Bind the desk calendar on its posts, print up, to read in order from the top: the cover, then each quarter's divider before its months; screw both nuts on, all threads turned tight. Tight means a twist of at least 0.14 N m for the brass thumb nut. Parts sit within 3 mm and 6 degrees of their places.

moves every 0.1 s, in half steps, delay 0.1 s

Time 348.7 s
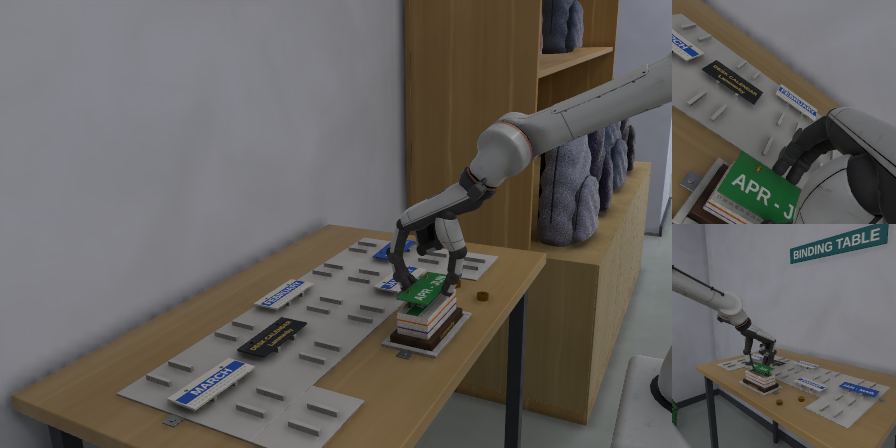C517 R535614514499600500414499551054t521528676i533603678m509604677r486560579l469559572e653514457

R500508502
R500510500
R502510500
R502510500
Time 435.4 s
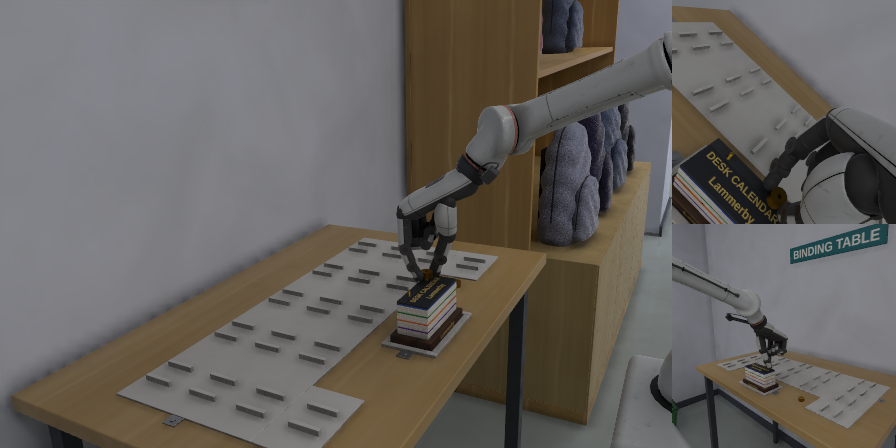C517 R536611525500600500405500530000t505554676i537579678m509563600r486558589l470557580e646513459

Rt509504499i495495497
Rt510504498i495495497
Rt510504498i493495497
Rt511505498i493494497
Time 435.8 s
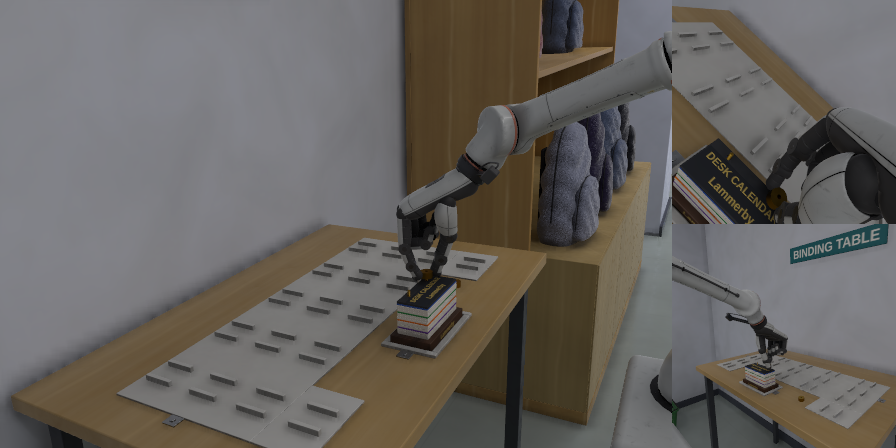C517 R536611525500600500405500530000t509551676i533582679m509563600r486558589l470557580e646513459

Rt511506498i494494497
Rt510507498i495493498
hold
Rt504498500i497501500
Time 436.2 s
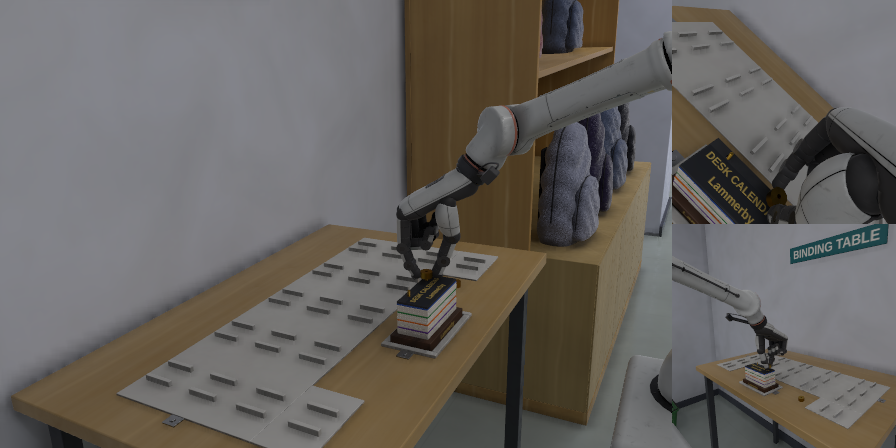C517 R536611525500600500405500530005t518548676i525585678m509563600r486558589l470557580e646513459

Rt502496500i499504500
Rt501495500i500504500
Rt495497500i504503500
Rt489501500i511499500
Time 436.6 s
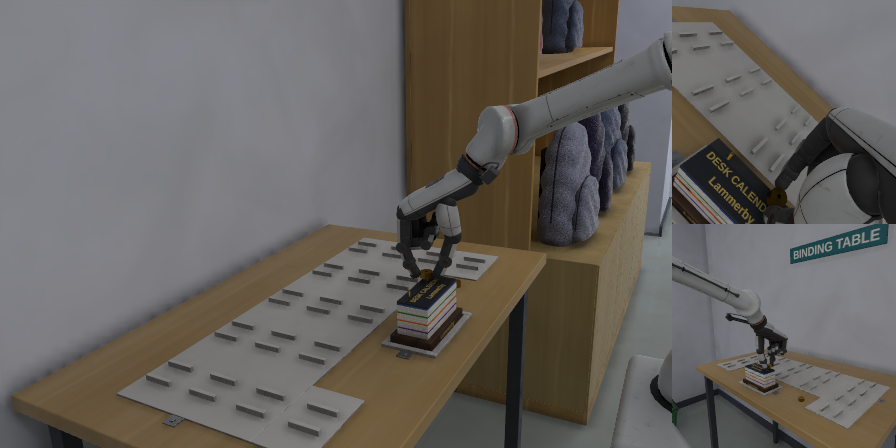C517 R536611525500600500405500530011t521544677i523589679m509563600r486558589l470557580e646513459

Rt484506500i514494500
Rt486509500i513492500
Rt494509499i506492499
Rt502509499i499491498
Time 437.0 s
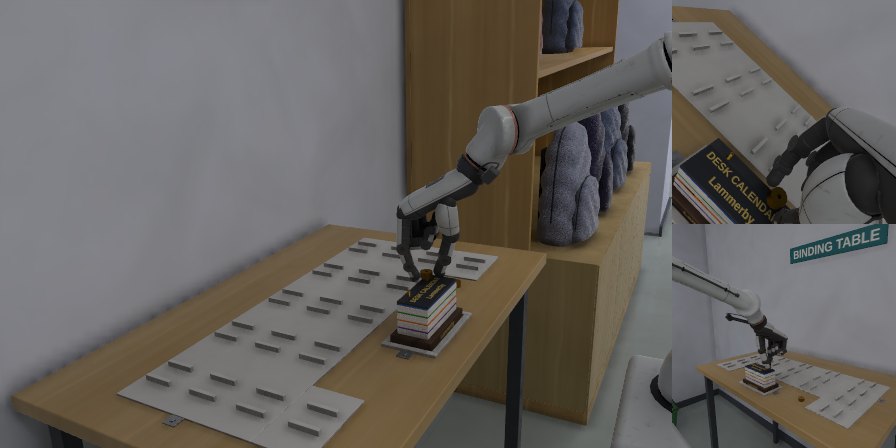C517 R536611525500600500405500530005t505547677i537585679m509563600r486558589l470557580e646513459

Rt508509499i495490498
Rt509506500i495493499
Ri496495499
Rt508504499i496496498
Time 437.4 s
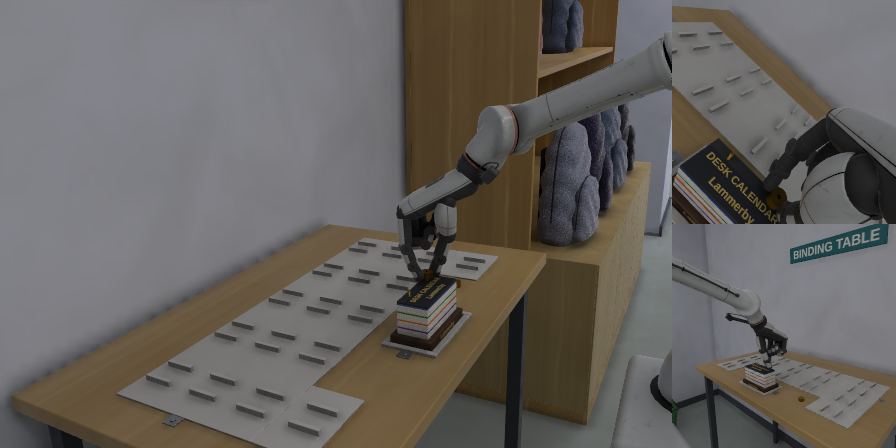C517 R536611525500600500405500530000t506554676i537579679m509563600r486558589l470557580e646513459

Rt509503499i495496498
Rt510503498i494496497
Rt511504498i493495497
Rt511505498i493494497
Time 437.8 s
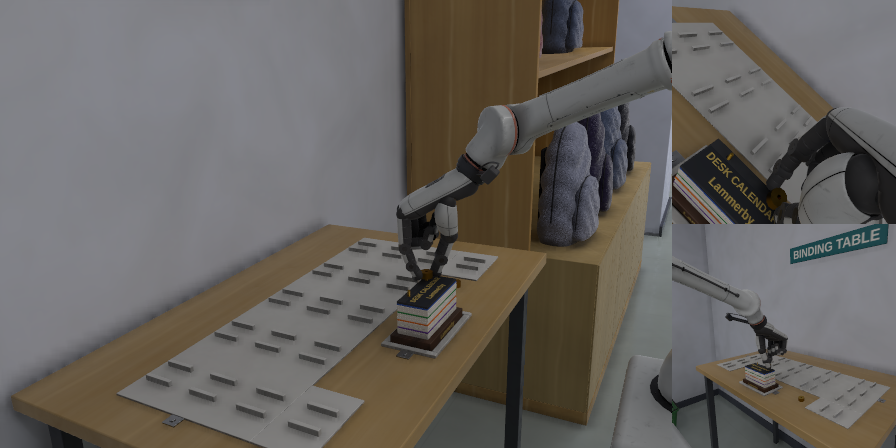C517 R536611525500600499405500530001t510551676i532582679m509563600r486558589l470557580e646513459

Rt512507498i494493497
Ri495492498
Rt506500500i497500500
Rt503497500i499502500
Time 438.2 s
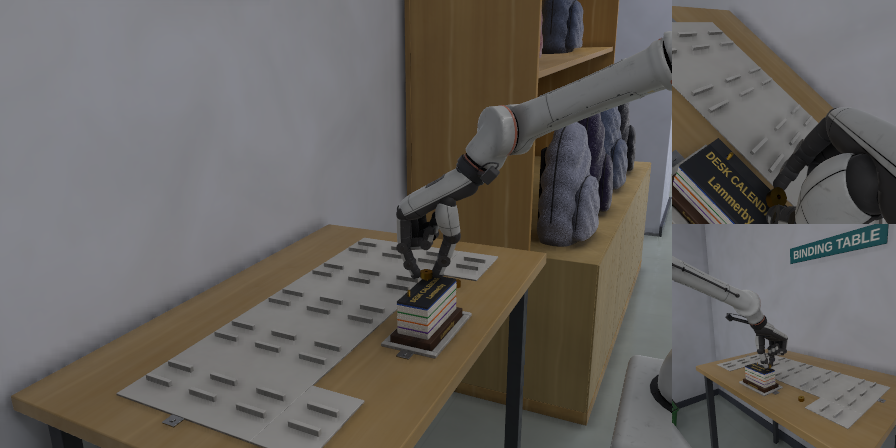C517 R536611525500600500405500530007t518547677i523586679m509563600r486558589l470557580e646513459

Rt501496499i500504499
Rt498497499i503503499
Rt491500500i508500500
Rt485504500i513496500
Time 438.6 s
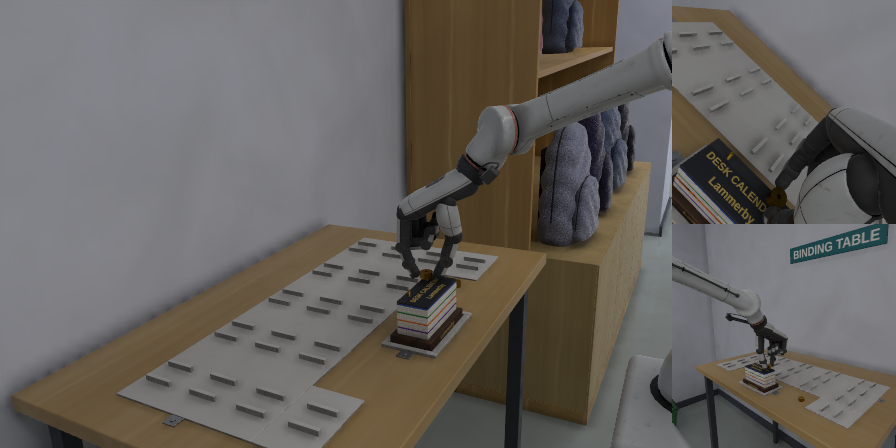C517 R536611525500600500405500530012t521543676i523589678m509563600r486558589l470557580e646513459

Rt485508500i514492500
Rt491509500i509492500
Rt500509500i502492499
Rt506509499i496491498
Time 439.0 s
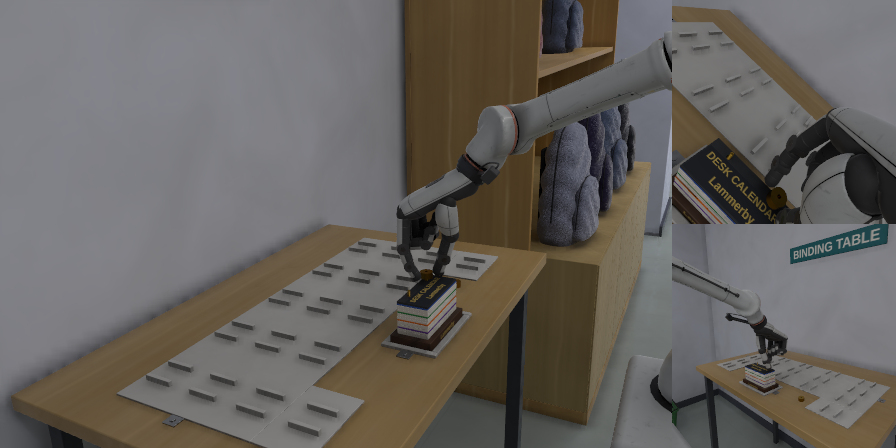C517 R536611525500600500405500530002t504549676i539583679m509563600r486558589l470557580e646513459

Rt508509499i495491498
Rt507505500i495494499
Rt508504500
Rt508504499i495495498
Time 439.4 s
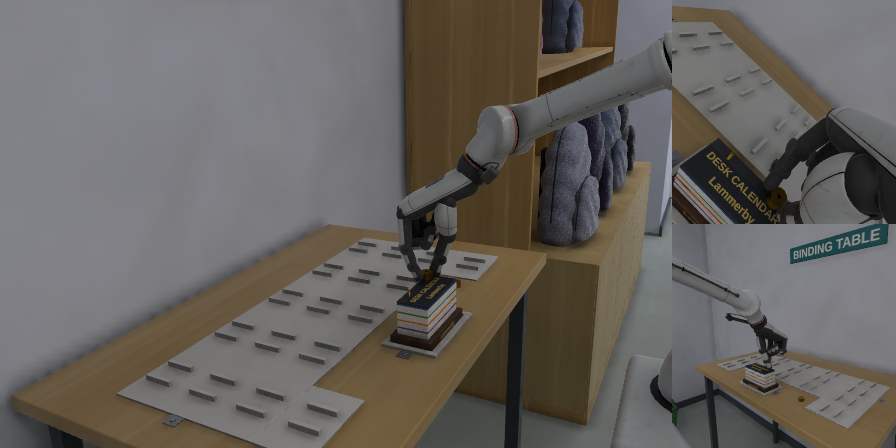C517 R536611525500600500405500530000t506554676i536579679m509563600r486558589l470557580e646513459

Rt510504498i495495497
Rt510504498i493495497
Rt511505498i493495497
Rt511506498i494494497
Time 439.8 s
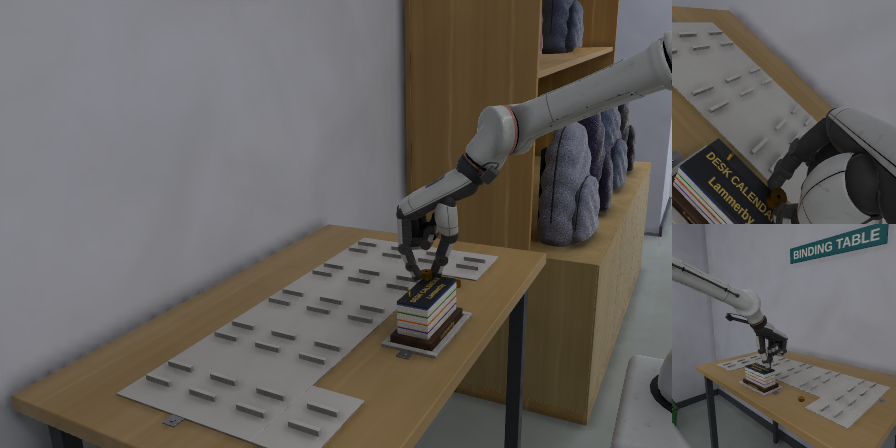C517 R536611525500600500405500530002t511550676i531583679m509563600r486558589l470557580e646513459

Rt510507497i495493497
hold
Rt503498500i497501500
Rt501495500i499504500
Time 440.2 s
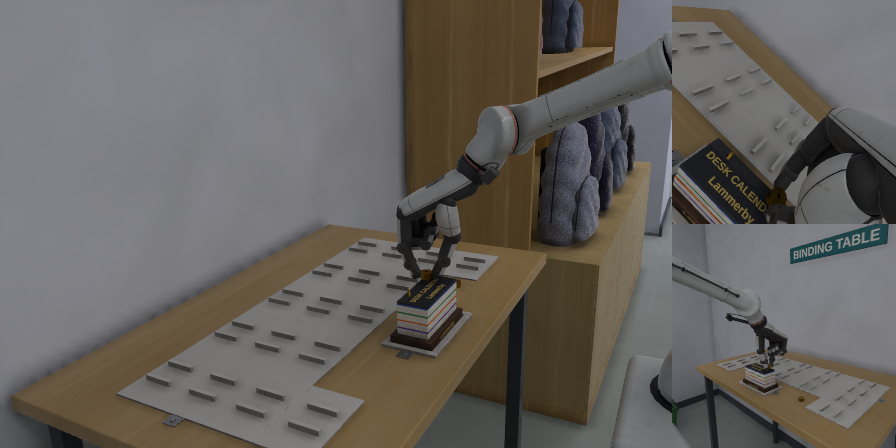C517 R536611525500600500405500530006t520547676i523586678m509563600r486558589l470557580e646513459

Ri501504500
Rt494498500i506502500
Rt488503500i512498500
Rt484507500i515494500
